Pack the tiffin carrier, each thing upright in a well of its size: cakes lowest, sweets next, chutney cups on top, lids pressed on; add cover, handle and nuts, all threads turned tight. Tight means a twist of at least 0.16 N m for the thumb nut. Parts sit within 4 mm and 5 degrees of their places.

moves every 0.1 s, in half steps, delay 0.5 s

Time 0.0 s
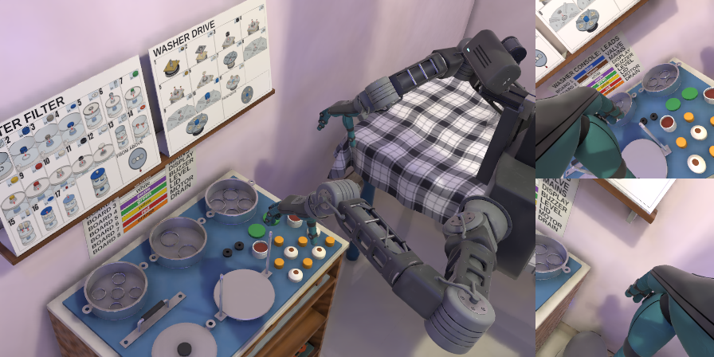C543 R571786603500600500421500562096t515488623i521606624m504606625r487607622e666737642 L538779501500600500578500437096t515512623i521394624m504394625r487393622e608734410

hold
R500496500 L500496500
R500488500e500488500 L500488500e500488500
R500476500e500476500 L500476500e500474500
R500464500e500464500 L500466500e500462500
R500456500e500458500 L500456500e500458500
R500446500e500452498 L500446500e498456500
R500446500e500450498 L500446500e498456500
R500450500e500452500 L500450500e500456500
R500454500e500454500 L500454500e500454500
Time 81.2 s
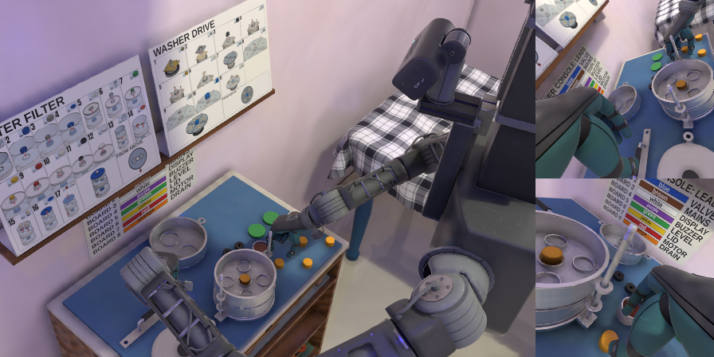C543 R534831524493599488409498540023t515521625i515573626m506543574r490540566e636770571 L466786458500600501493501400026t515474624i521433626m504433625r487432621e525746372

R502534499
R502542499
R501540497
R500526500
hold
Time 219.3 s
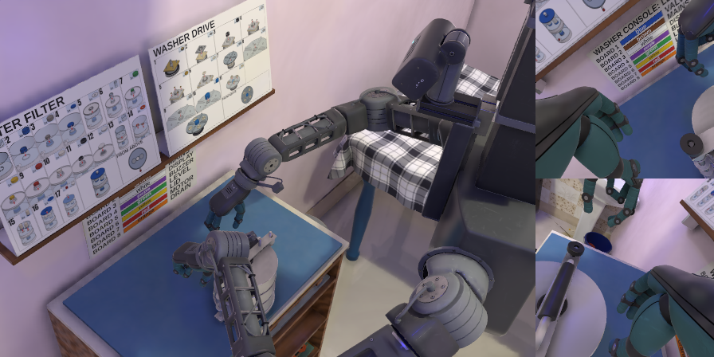C543 R496800517501600501415501447035t515522625i524571625m507572625r490540566e592739576 L480787468500600501582501442033t515477624i524429625m506429625r490459566e530752368

R499592503e492536471 L520502515500464500500
R499570498e493530475 L519502514500462500500
R499538498 L519500514500462500500
L517502514498464501500
L518504516497464499500
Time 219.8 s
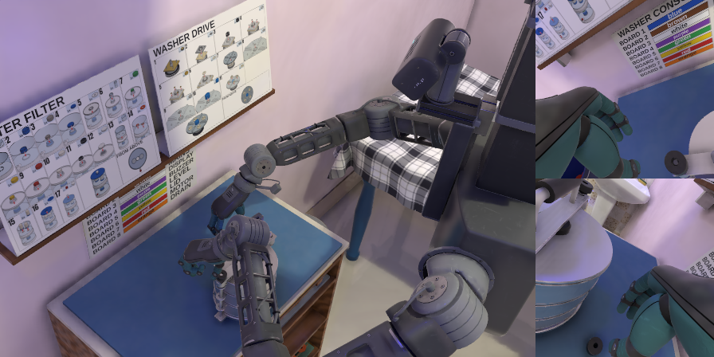C543 R496822531501600500420501440035t515522625i524571625m507572625r490540566e596746575 L485787472500600501596501473033t515477624i524429625m506429625r490459566e530757376

L520504515499462498500
L520504515500462500500
R500500500 L519504514500464500500
L514506512500470500500e500500535
L510508509500478500500e481478517
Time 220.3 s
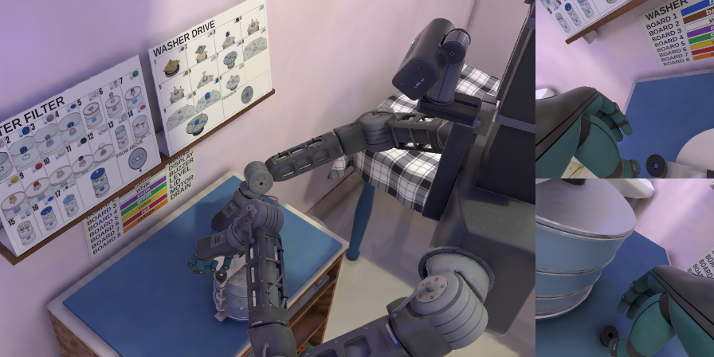C543 R497834531501600501420501441035t515522625i524571625m507572625r490540566e594752570 L490788475500600501600500506033t515477624i524429625m506429625r490459566e530761387

L503506503498488501500e478474505
hold
hold
hold
R503518501 L503518501
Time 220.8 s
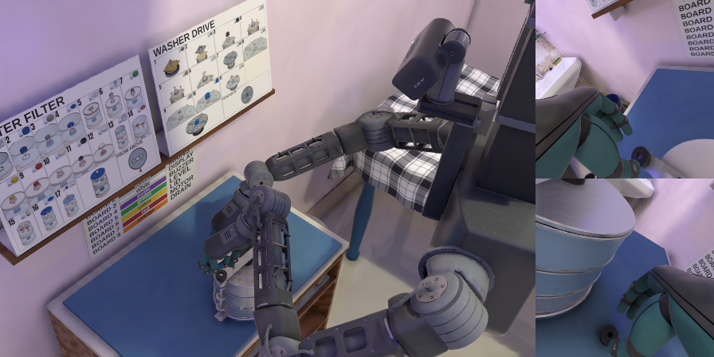C543 R497834531501600501420501441035t515522625i524571625m507572625r490540566e594752570 L494789479500600501593499536033t515477624i524429625m506429625r490459566e532764399

R503536501 L503534501
R504546500 L503542501
R502540499 L502536499
R500524500 L500522500
hold
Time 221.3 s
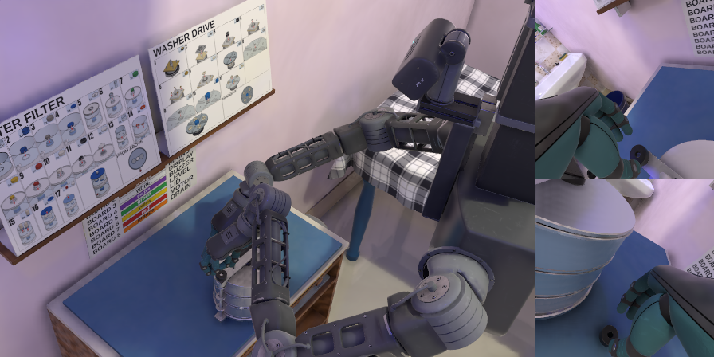C543 R496834531501600501420501441035t515522625i524571625m507572625r490540566e594752570 L495790479500600501592500539033t515477624i524429625m506429625r490459566e529761400

hold
R498500501
hold
R500500500
Rt500505500i500495500m500495500 Lt500495500i500504500m500505500
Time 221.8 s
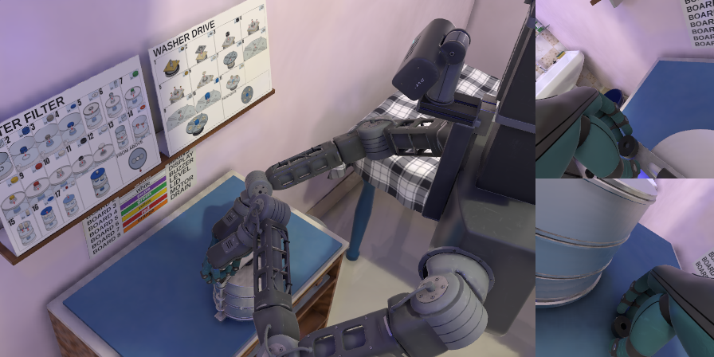C543 R497843531501600501420501441035t515522625i524571625m507572625r490540566e594756566 L495798479500600500592500539033t515477624i524429625m506429625r490459566e531764399

L500500500500502500500
Rt500505500i500494500m500495500 L500500500500506500500t500495500i500504500m500505500
Rt500505500i500494500m500495500 L500500500500508500500t500495500i500504500m500505500
Rt500505500i500494500m500495500 L500500500500516500500t500496500i500504500m500505500
Rt499500500i500494500m500495500 L498500501502550499500t500501500i500502500m500499500e489482448
Rt500504499i499498499m500499499 L500500500502588499500t500495499m500502499
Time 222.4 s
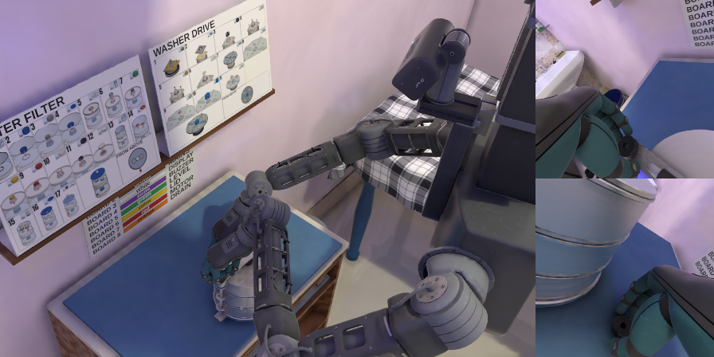C543 R497843532501600501420501441030t515524625i524569626m507570625r490540566e594756566 L495798479500600501592500539029t515475624i524431625m506432625r490459566e531764399

Rt501510497i499497498m500497498r500500498 L499500498500608500500t501490497i499503499m500504498r500500497
Rt502516496i499496498m499496498r500500497 L502500499500612500500t501486496i499505498m500507497e493456403
L500500500502612499500i499506498r500500497
Ri499493499m500494498r500500497 L500500500502610499500i499507498m500507498r500500497
Ri499493498r500500497 L501500502502602499500e488448453
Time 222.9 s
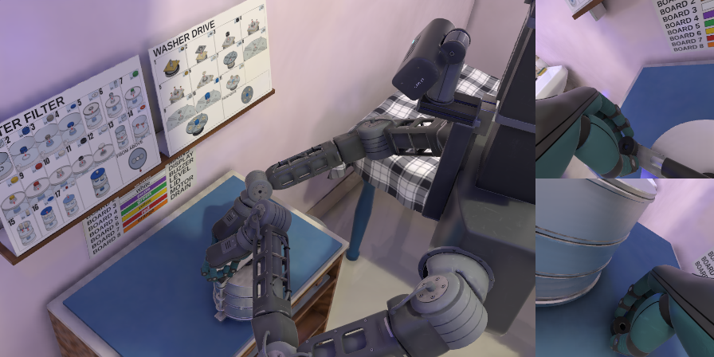C543 R497843532501600501420501441022t515526625i524562626m507564626r490540566e594756566 L495798479500600501599500514023t515472625i524434626m506435626r490459566e530762394

Rt500512497 L501498502502594499500r500500497
R500490500r500500497 L500498500502588499500
R502470499 L500500500502586499500t500488497r500499497
R501452502 L501500502500584500500
R501434502500502500500t501513496r500501497 L501500502500586500500
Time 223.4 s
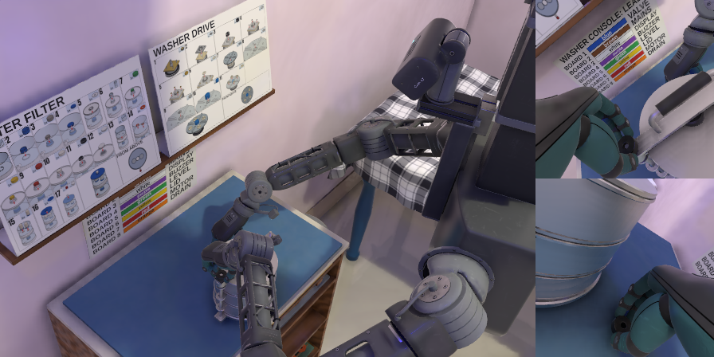C543 R497843531501600501420501441019t516530624i524563626m506565625r490540562e594756566 L495798479500600500567500426020t516470624i524434625m506436625r490459562e528752372

R504418498e509460537 L500500500500590500500r500499498
R511406495500506500500 L501498502502578499500
R521402489499512498500m499493497r500501499 L503498501502544499500
R536402478499518498500 L502498499500514500500
R550406470500526500500 Lt499489497i500505499m500505498r500499500
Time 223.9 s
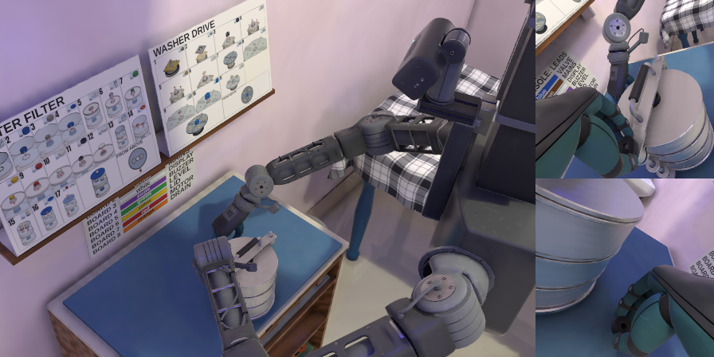C543 R497836532501600501420501441020t515529624i524563625m507565625r490540559e595754569 L495798479499600501496501400020t515470624i523435625m506436625r490458558e524743371

R561416465500532500500 Lt500488497
R566426461497534499500 Li499506499
R567432458497536499500 Lt500487496m500506497
R567436458499536498500
R560448463500534500500
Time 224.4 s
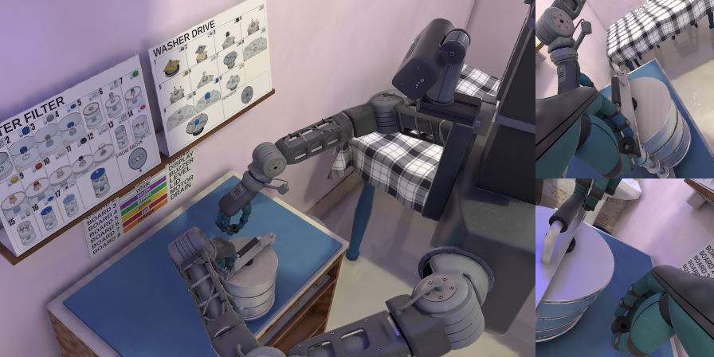C543 R502811528501600501414501449019t515529624i524563625m506565625r490542556e600743579 L495798479500600501455501411020t515470624i523435625m506436625r490458556e522744379

R548468471500526500500
R533486481499518498500
R515496489
R503498497
hold
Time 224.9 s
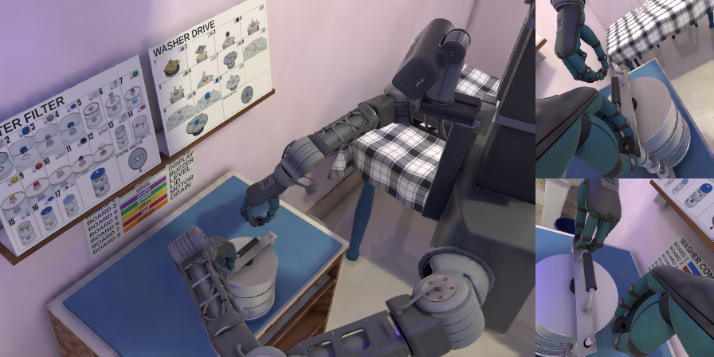C543 R519793519500600500402500478019t515529624i524563625m506565625r490542556e610739586 L495798479500600501455501411020t515470624i524435626m506436625r490457556e521744379

hold
hold
R500514500
R502528499501500502500e502504499
R502532499
R500526500 Lt501490497i499505498m500505498
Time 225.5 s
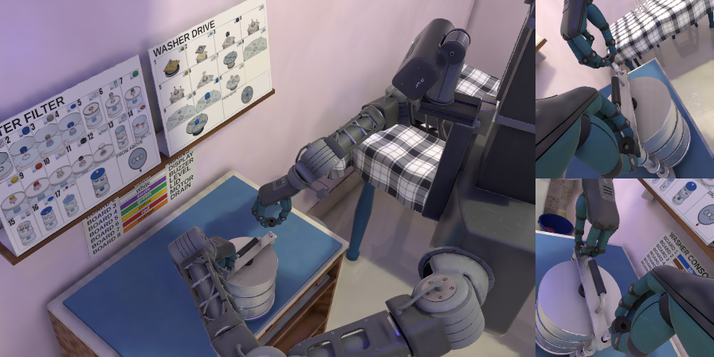C543 R524789515501600500401501489019t515529624i524563625m506565625r490542556e611740586 L495798479500600501455501411020t515470624i524435626m506436625r490457556e521744379

R500516500t502513497m500494498r500501500
Lt501491498i500504499m500504499
hold
hold
R502504499
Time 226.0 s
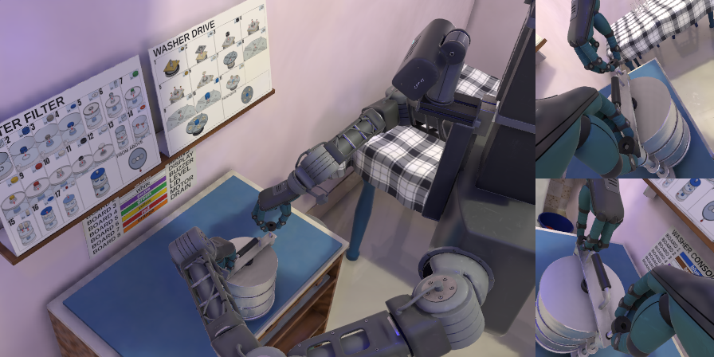C543 R524794515500600501401500489019t515529624i524563625m506565625r490542556e611741586 L495798479500600501455501411020t515470624i524435626m506436625r490457556e521744379

R502508499
R502512499
R500510500
R500506500
hold
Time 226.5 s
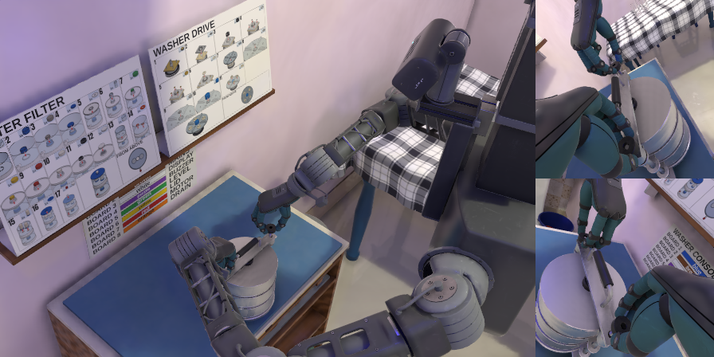C543 R524796515500600500401500489019t516529624i524563625m506565625r490543556e611741585 L495798479500600501455501411020t515471624i524435625m506436626r490457556e521744379

hold
R500506500t501510498i499495499m500495499 L501500502500496500500t501493499i499503499m500504499
R500510500t500503499i500498499m500498499 L500500500500488500500t500498500i500501500m500501500
Rt500499500i500501500m500501500 L502500499500458500500t500501500i500499500m500499500e506492469
Rt500497500i500503500m500503500 L502500499500428500500t500503500i500496500m500496500
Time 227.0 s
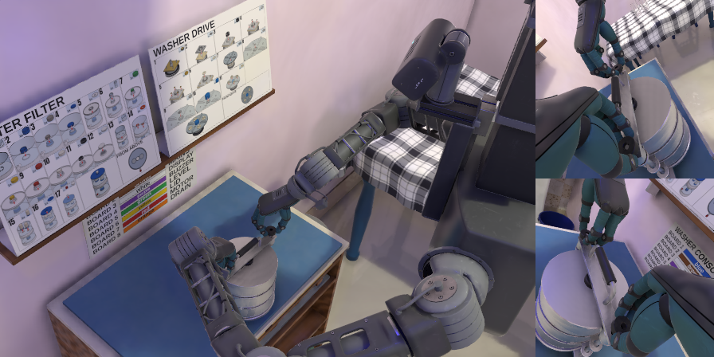C543 R525798515500600500401500489019t516529624i524563625m506565625r490543556e612742585 L495798479500600501455501411020t515471624i524435625m506436626r490457556e521744379

Rt500495500i500505500m500505500 L502500499500414500500t501504500i500495500m500495500
Ri500504500 L502502499500414500500i500497500e517508464
R500500500500498500500i500503500m500501500r500499503 L501500502500416500500r500501503
R498502501500496500500r500498506 L501500502502416499500r500501505
R498504501499490498500m500499500r500497507 L500498500502414499500r500501505
R499502503499466498500t499500500r500498506 L500500500500408500500r500501505
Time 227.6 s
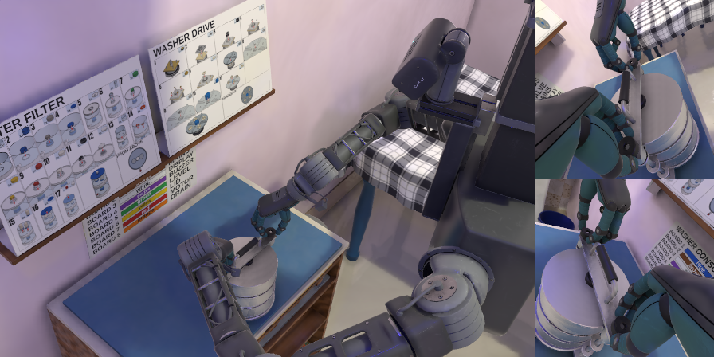C543 R524799515500600500401500489023t516527625i524564625m506566625r490543556e612743585 L495798479500600501481501402024t514473625i524434625m506434626r490457556e523743374

R501500502500442500500i499501500r500499504 L499500503500402500500r500501504
R500498504500430500500 L500500504500398500500r500502504
R500500500500432500500t500501500 L499500503498398501500e500540576
R498498501498454501500r500500501 L497500499498398501500
L498500501498404501500
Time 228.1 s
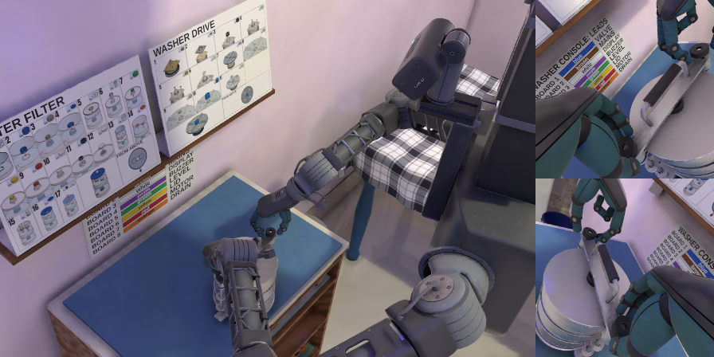C543 R524800515500600500401500485030t516524625i524569625m506569625r490541561e612742585 L495798479500600501553500415030t515476625i524430626m506431626r490458560e526746369

R500500500 L502502499498438501500
hold
hold
hold
R500500500500504500500t500506500i500495500m500495500 Lt500493500i499506500m500506500
